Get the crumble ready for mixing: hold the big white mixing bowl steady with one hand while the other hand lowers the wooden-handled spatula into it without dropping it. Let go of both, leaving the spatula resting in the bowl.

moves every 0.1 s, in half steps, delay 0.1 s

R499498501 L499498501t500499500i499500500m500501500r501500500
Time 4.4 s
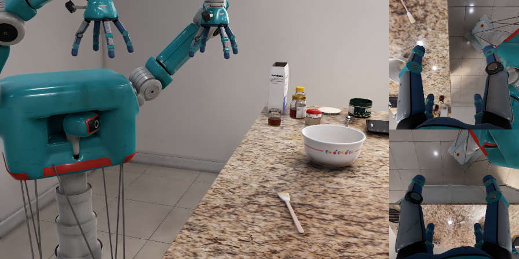C517 R440535537500600501589500546126t500427623i572500623m500572623r428500623e377517542 L512542577501600501411501454126t500573623i573500623m500427623r427500623e512522641

L507508493497498500500t500491500i491500500m500509500r509500500
L520522475494496500500t500488500i488500500m500512500r512500500e516518488
L532540459492494500500t500489500i489500500m500511500r511500500
L542552446490492502500t500492500i489500500m500511500r511500500
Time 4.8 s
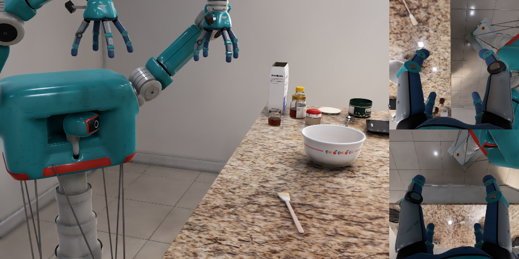C517 R440535537500600501589500546126t500427623i572500623m500572623r428500623e377517542 L516547572500600497413499451109t500562623i562500623m500438623r438500623e514525639

L547556440487490502500t500494500i489500500m500511500r511500500
L547558437485490502500t500495500i489500500m500511500r511500500
L548560438486490501500t500495500i489500500m500511500r511500500
L550562437486490501500t500494500i489500500m500511500r511500500e512514473
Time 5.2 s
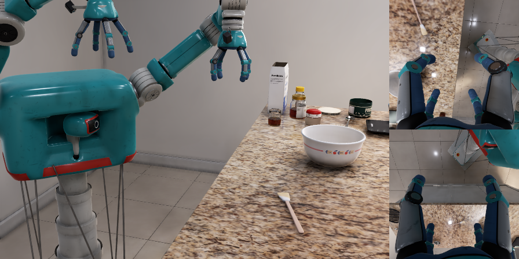C517 R440535537500600501589500546126t500427623i572500623m500572623r428500623e377517542 L527560558499599488416492446090t500554624i549500623m500451623r451500623e518529634

L548562436486490501500t500492500i489500500m500511500r511500500e511514470
L547560437486490501500t500491500i488500500m500512500r512500500e513516465
L548560438485490502500t500491500i488500500m500512500r512500500e513520463
L550560437485490502500t500492500i489500500m500511500r511500500
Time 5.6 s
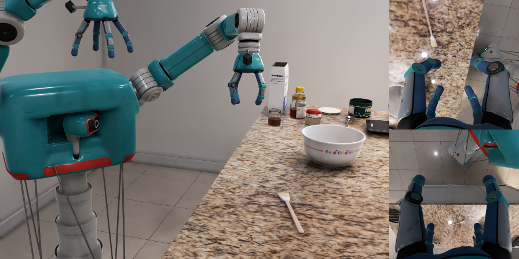C517 R440535537500600501589499546126t500427623i572500623m500572623r428500623e377517542 L537574544499597477421485441067t500545624i536500624m500464624r464500624e520533626

L550560437486490501500t500489500i494500500m500506500r506500500
L548560438486490501500t500488500i496500500m500504500r504500500
L548560438486490501500t500498499i496500499m500504499r504500499
L547560437485490502500t500493498i487500496m500513496r513500496
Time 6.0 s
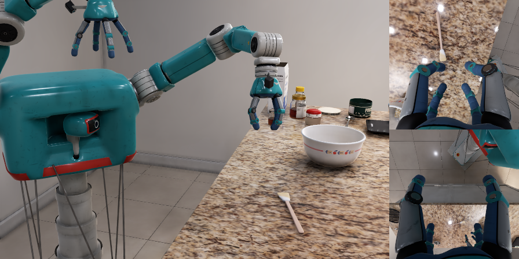C517 R440535537500600501589500546126t500427623i572500623m500572623r428500623e377517542 L548588529500595468426478437049t500533623i530500623m500471623r471500623e523540615

L544564437485490502500t500496500i499500500m500501500r501500500
L540568439485490502500t500492499i494500498m500506498r506500498
L532570442489492500500t500489497i490500496m500510496r510500496
L525572444t500500501i504500501m500496501r496500501
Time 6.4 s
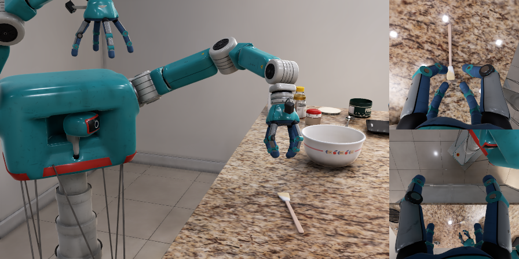C517 R441535537500600501589500546126t500427623i572500623m500572623r428500623e377517542 L557604516500591458431470434034t500526622i521500621m500479621r479500621e524550603

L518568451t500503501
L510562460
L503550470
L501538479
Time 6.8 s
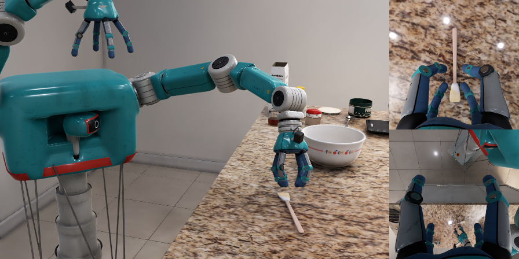C517 R441535537500600501589500546126t500427623i572500623m500572623r428500623e377517542 L559618506501591458431470434043t500529623i528500623m500472623r472500623e522562591

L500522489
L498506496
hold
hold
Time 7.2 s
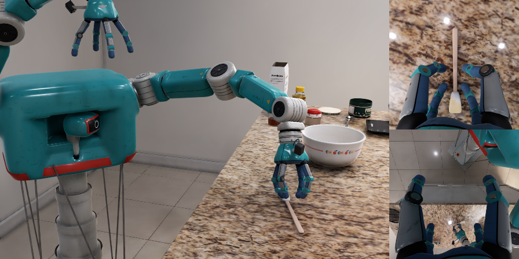C517 R440535537500600501589500546126t500427623i572500623m500572623r428500623e377517542 L559621504501591458431470434043t500529623i528500623m500472623r472500623e522564589

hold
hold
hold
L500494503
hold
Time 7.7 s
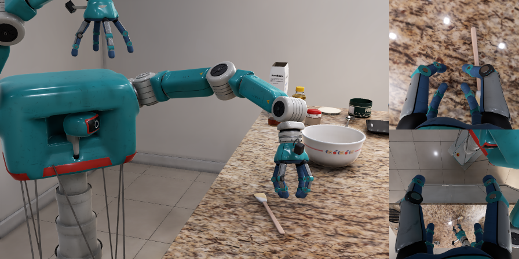C517 R440535537500600501589500546126t500427623i572500623m500572623r428500623e377517542 L559621504501591458431470434043t500529623i528500623m500472623r472500623e522564589

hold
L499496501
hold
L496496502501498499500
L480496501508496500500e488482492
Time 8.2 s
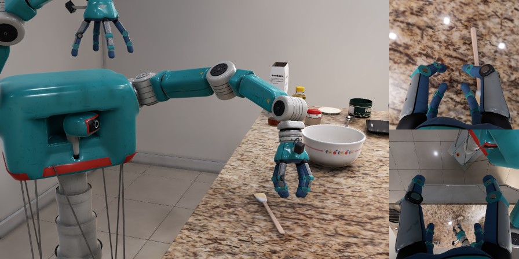C517 R440535537500600501589500546126t500427623i572500623m500572623r428500623e377517542 L559621505501591458431470434043t500529623i528500623m500472623r472500623e522564589

L462498497516492501500
L447500492520490502500
L444500492523488502500
L452500494521490501500
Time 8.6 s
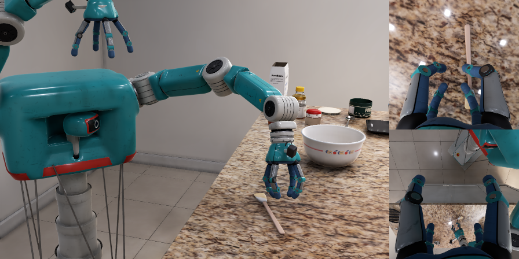C517 R440535537500600501589500546126t500427623i572500623m500572623r428500623e377517542 L551621504502595469435478427043t500529623i528500623m500472623r472500623e517560584

L462498495516492501500
L479498497510496501500
R500496503
L500498503500500500500
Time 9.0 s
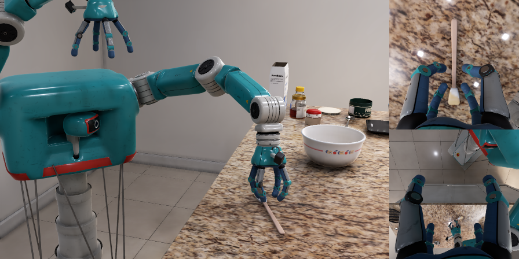C517 R440535537500600501589500546126t500427623i572500623m500572623r428500623e377517542 L545622503504598480439486422043t500529623i528500623m500472623r472500623e513560580

hold
hold
L499498501t500496500i497500500m500503500r503500500
L499500501t500496499i493500498m500507498r507500498
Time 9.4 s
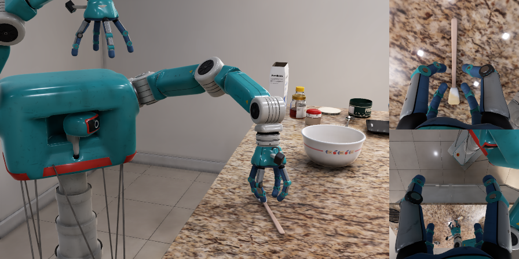C517 R440535537500600501589500546126t500427623i572500623m500572623r428500623e377517542 L545622503504598479439486422043t500529623i528500623m500472623r472500623e513560580

L501502501499502501500t500498500i497500500m500503500r503500500
L501502501t500496499i493500498m500507498r507500498
L501504501t500490497i486500495m500514495r514500495
L499504501t500499500i498500500m500502500r502500500
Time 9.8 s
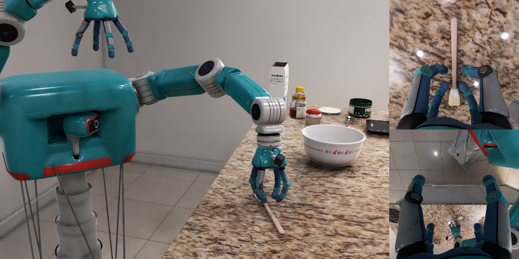C517 R441535537500600501589500546126t500427623i572500623m500572623r428500623e377517542 L545623503503598479439485423033t500524622i522500622m500478622r478500622e514561580

L499506501t500503501i506500502m500494502r494500502
L499508501i509500503
L499508501t500503501m500494502r494500502
L499508501
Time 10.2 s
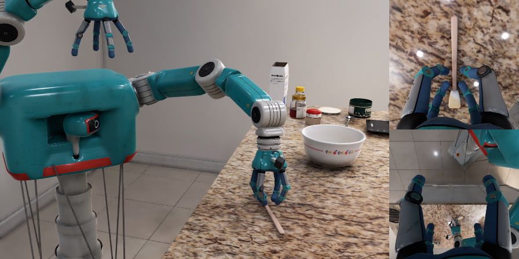C517 R441535537500600501589500546126t500427623i572500623m500572623r428500623e377517542 L545625503503598479439485423035t500525623i523500623m500476623r476500623e514562580

L499508501
L499508501
L499506501
L499504501
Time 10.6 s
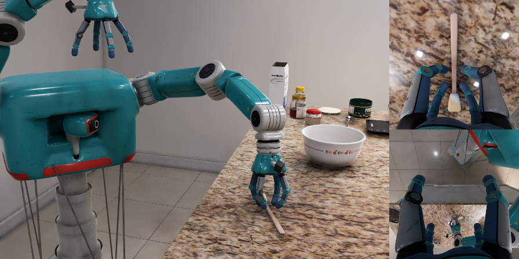C517 R441535537500600501589500546126t500427623i572500623m500572623r428500623e377517542 L545627503503598479439485423036t500525623i525500623m500475623r475500623e514563580

L500502503
L500504503
L501504501
L500504500
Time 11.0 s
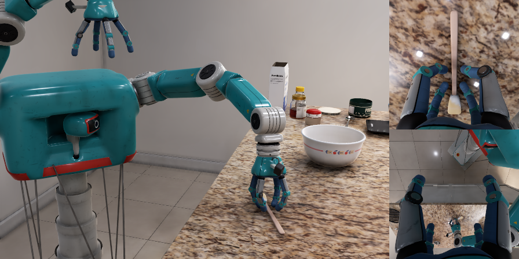C517 R441535537500600501589500546126t500427623i572500623m500572623r428500623e377517542 L545629503503598479439485423036t500525623i525500623m500475623r475500623e514563580

L499506501
L499496501
hold
Lr499500500
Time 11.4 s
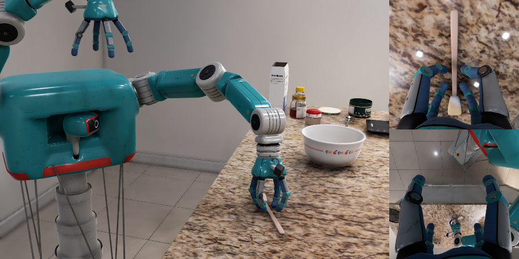C517 R441535537500600501589500546126t500427623i572500623m500572623r428500623e377517542 L545629503503598479439485423036t500525623i525500623m500475623r475500623e514563580

hold
hold
hold
Lt500496500i496500500m500505500r505500500
L499498501
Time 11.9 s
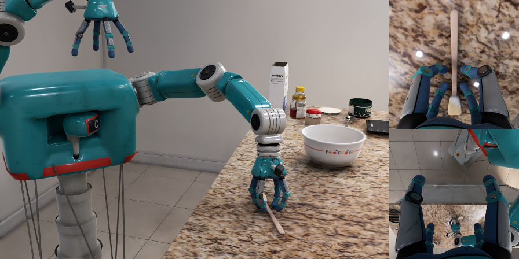C517 R441535537500600501589500546126t500427623i572500623m500572623r428500623e377517542 L545629503503598479439485423035t500525623i524500623m500476623r475500623e514563580

Lt500496500i496500500m500506500r505500500
Lt500496500i496500500m500505500r505500500
Lt500496500i496500500r504500500
Lt500498500i497500500m500504499r503500499
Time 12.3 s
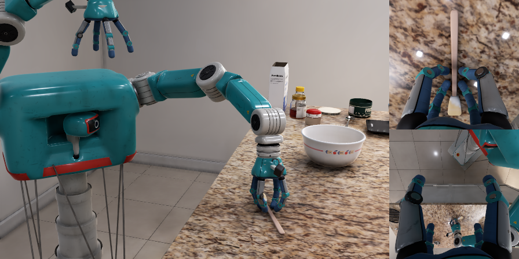C517 R441535537500600501589500546126t500427623i572500623m500572623r428500623e377517542 L545629503503598479439485423024t500519623i519500623m500482624r481500623e514563580

Lt500495498i492500497m500509496r508500496
Lt500499500i498500499m500503499r503500499
Lt500496499i494500498m500506498r506500498
L499498501t500496498i495500497m500507497r507500497
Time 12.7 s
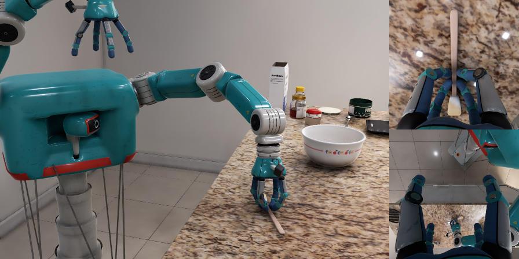C517 R441535537500600501589500546126t500427623i572500623m500572623r428500623e377517542 L545629503503598479439485423016t500516622i515500621m500486622r485500622e514563580

Li494500498r507500497
Lt500495498i494500497m500509496r510500496
Li495500498m500510495
Lt500497499i496500498m500511495r511500495
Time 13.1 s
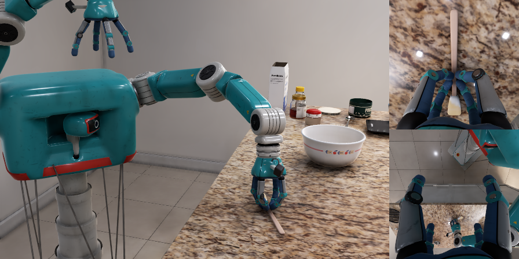C517 R441535537500600501589500546126t500427623i572500623m500572623r428500623e377517542 L545629503503598479439485423010t500510620i508500618m500487622r486500622e514563580

hold
hold
hold
hold
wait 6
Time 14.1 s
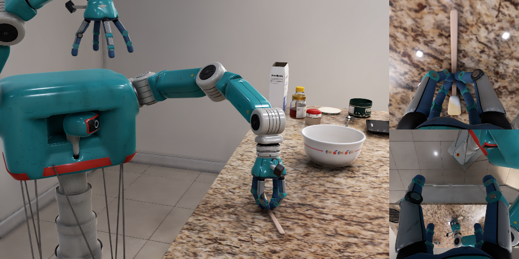C517 R440535537500600501589500546126t500427623i572500623m500572623r428500623e377517542 L545629503503598479439485423009t500510619i507500618m500487622r486500622e514563580

hold
hold
hold
hold
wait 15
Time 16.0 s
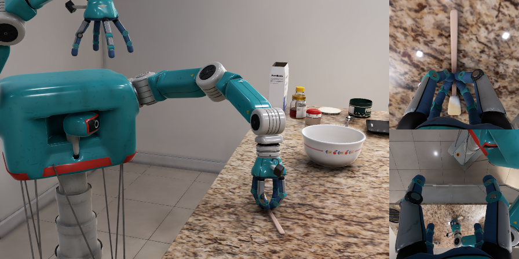C517 R440535537500600501589500546126t500427623i572500623m500572623r428500623e377517542 L545629503503598479439485423009t500510619i507500618m500487622r486500622e514563580

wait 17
L500500503
L501498514
L500496530500502500500
L501494547500504500500
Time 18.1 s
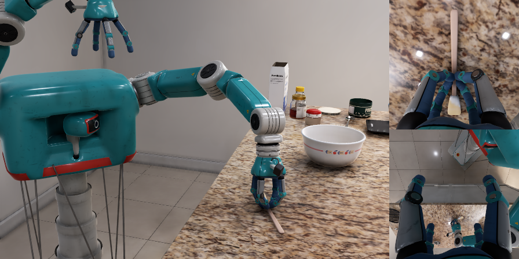C517 R441535537500600501589500546126t500427623i572500623m500572623r428500623e377517542 L545629506503598479438485423009t500510619i507500618m500487622r486500622e516561583

L501494561500506500500
L500494574500508500500
L501494585500510500500
L501496591500510500500
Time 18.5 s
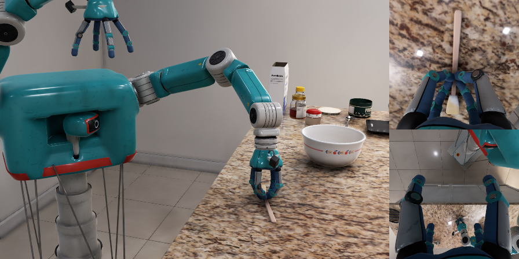C517 R441535537500600501589500546126t500427623i572500623m500572623r428500623e377517542 L545628521502598479434485427008t500510619i507500618m500488622r486500622e523553599

L501498593501512501500
L500498595501512501500
L500498595500512500500
L500500595500512500500e518504595
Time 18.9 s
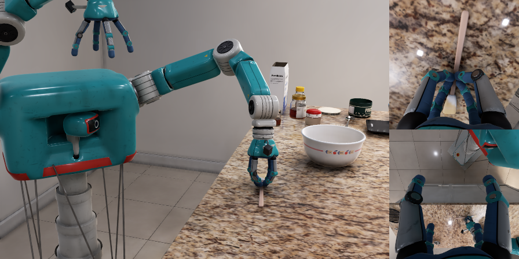C517 R441535537500600501589500546126t500427623i572500623m500572623r428500623e377517542 L545628541500598478428485433008t500510619i506500618m500488622r486500622e528549619

L500500595501510501500e516518598
L503500595501510501500
L503500595501512501500
L500500592500512500500
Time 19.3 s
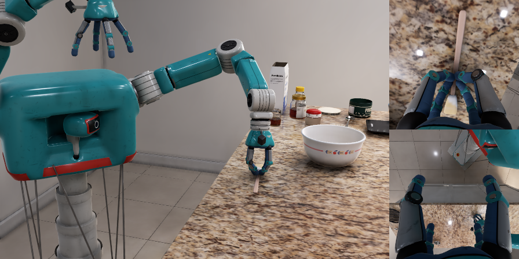C517 R441535537500600501589499546126t500427623i572500623m500572623r428500623e378517542 L546628561497598479422484439008t500510619i506500618m500488622r486500622e530553640

L498500588500510500500
L501502579503508500500
L503504568503508500500
L501506558501506501500
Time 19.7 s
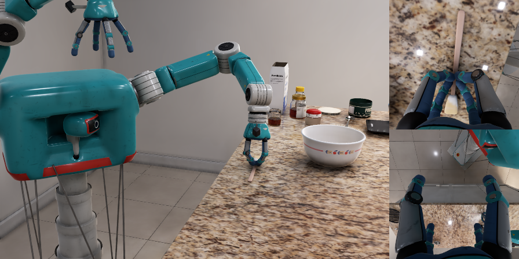C517 R440535537500600501589500546126t500427623i572500623m500572623r428500623e378517542 L546628578496598479418485445008t500510619i506500618m500488622r486500622e528557657

L501506550501504501500
L502508540
L501508528501502501500i499500500m500510495r510500495
L501508517t500502501i503500502m500505497r506500497
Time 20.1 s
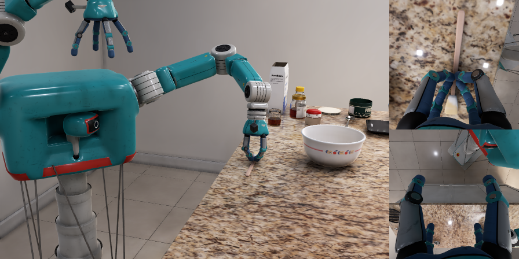C517 R440535537500600501589499546126t500427623i572500623m500572623r428500623e377517542 L546628585496598478417485447008t500510619i506500618m500488622r486500622e525559664

L502508510t500507503i509500504m500498500r499500500
Lt500510503i513500504m500493501r495500501
Li511500504m500492502r494500502
Lm500491502r493500502
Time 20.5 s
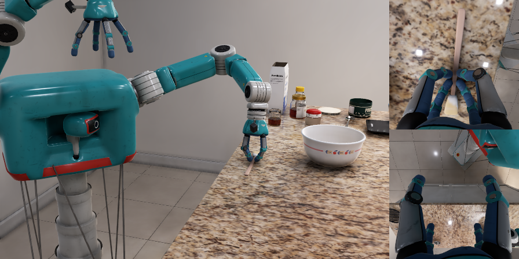C517 R440535537500600501589500546126t500427623i572500623m500572623r428500623e377517542 L546629586495598479417485447020t500518622i517500622m500484622r484500622e525560665

Li503500501m500493502
Lm500493502r494500502
Lm500493502r494500502
Lr494500502
Lm500493502r494500502
L500498500t500506500i506500500m500487502r487500502
L500484500t500512500i512500500m500479501r479500501
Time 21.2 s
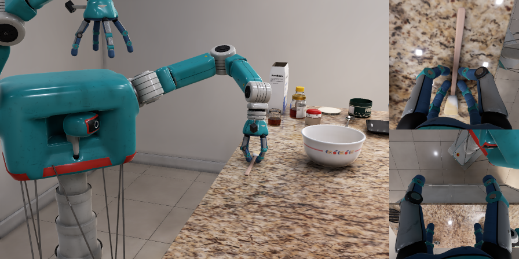C517 R440535537500600501589500546126t500427623i572500623m500572623r428500623e377517542 L546629586495598479417485447026t500520623i520500623m500481622r481500622e525560665

L501466501m500478500r478500500
L507442498501496499500m500491499r490500499
L511426497503492497500m500502500r501500500
L522414493505486494500m500506500r506500500
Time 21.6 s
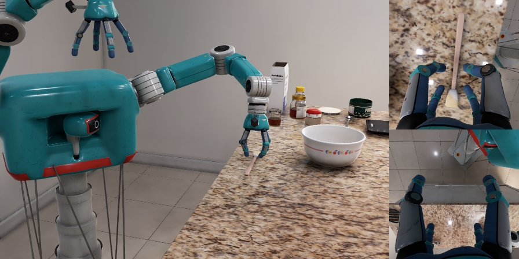C517 R440535537500600501589500546126t500427623i572500623m500572623r428500623e378517542 L547620586496598480418486445056t500531623i531500623m500462623r462500623e525559665

L532406492508480494500m500505500
L538406491510476493500m500503500
L543412488511474491500
L555424488512472490500e508464447
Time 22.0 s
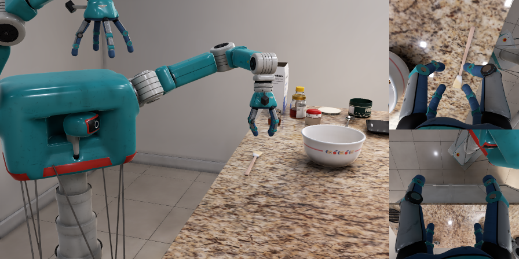C517 R441535537500600501589500546126t500427623i572500623m500572623r428500623e378517542 L555601584504599486426494433051t500532623i532500623m500467623r467500623e526555658

L564440483512472490500
L571460481512470490500
L574482481514470488500
L569494484512472487500
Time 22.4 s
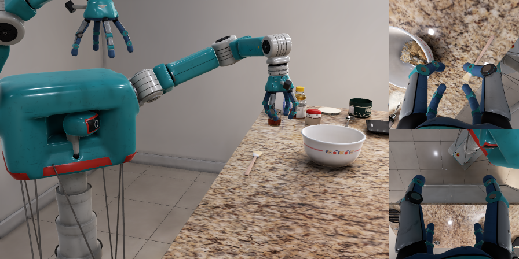C517 R440535537500600501589500546126t500427623i572500623m500572623r428500623e377517542 L569590581513599497443506418050t500532623i532500623m500468623r468500623e528548643

L558504488509474490500
L549518491507482493500
L542530495
L528534499501498499500
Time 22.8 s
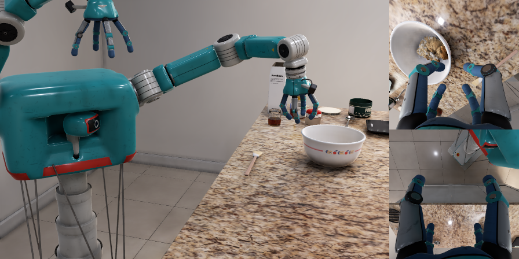C517 R440535537500600501589500546126t500427623i572500623m500572623r428500623e377517542 L582593578519598507457515411050t500532623i532500623m500468623r468500623e529548633

L516528501
L506514503
hold
L499498501
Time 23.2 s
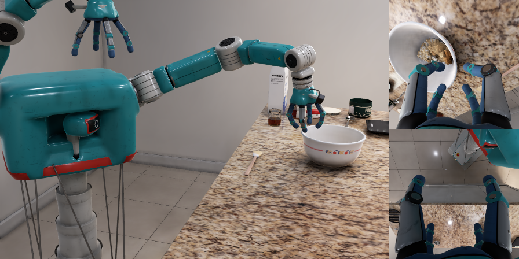C517 R441535537500600501589500546126t500427623i572500623m500572623r428500623e377517542 L585598578519598507458515411050t500532623i532500623m500468623r468500623e530549631

hold
L499502501t500496500i495500500m500505500r505500500
L501516501t500489500i488500500m500512500r512500500
L504532501i488500500m500512500r512500500
L507544501499502499500t500489501i488500500m500512500r512500500
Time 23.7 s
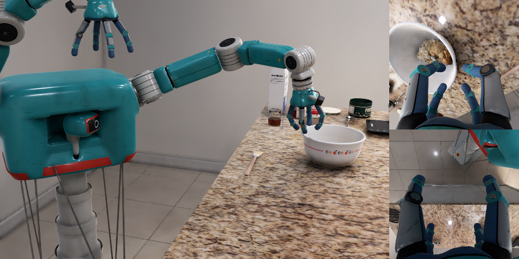C517 R440535537500600501589500546126t500427623i572500623m500572623r428500623e377517542 L585601578520598507458515411038t500525623i525500623m500474623r474500623e530551631

L507546501t500497500i497500499m500503499r503500499
L506538503t500495498i492500497m500508497r508500497
L504526504t500496500i496500500m500505500r505500500
L503512503t500496499i495500499m500505499r505500499
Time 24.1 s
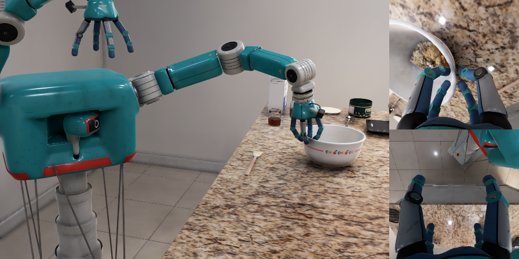C517 R441535537500600501589500546126t500427623i572500623m500572623r428500623e377517542 L587610578520598507457515411021t500518622i517500622m500483622r483500622e531553632

Lt500493497i490500495m500510495r510500495
L499498501t500499501i499500501m500501501r501500501
Lt500498500i496500499m500504499r504500499
Lt500495497i491500495m500508496r510500495
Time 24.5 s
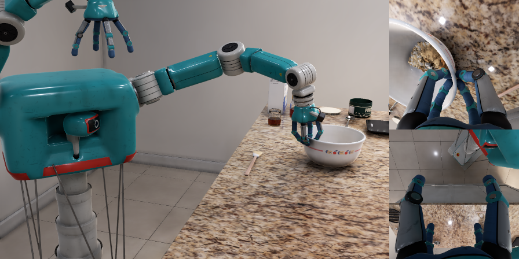C517 R441535537500600501589500546126t500427623i572500623m500572623r428500623e377517542 L587612578520598506457515411011t500513622i512500621m500489621r487500622e531554632

Lt500491495i486500492m500514492r515500492
Lt500502502i504500502m500495503r497500502
Lt500503502i501500501m500498501r500500501
Lt500499500i495500498m500504498r506500497
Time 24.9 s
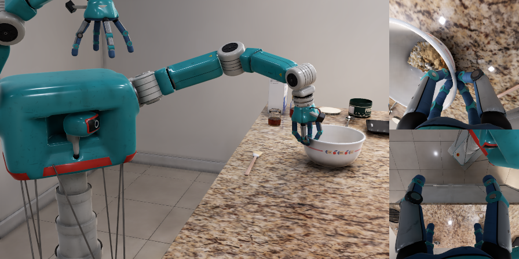C517 R440535537500600501589500546126t500427623i572500623m500572623r428500623e377517542 L587612578520598506457515411008t500511621i511500621m500490621r488500622e531554632

Lt500493496i487500493m500512493r513500493
Lt500490494i484500491m500515491r516500490
hold
R500498500501502499500t500505500i495500500m500495500r505500500 L496496499t500493496
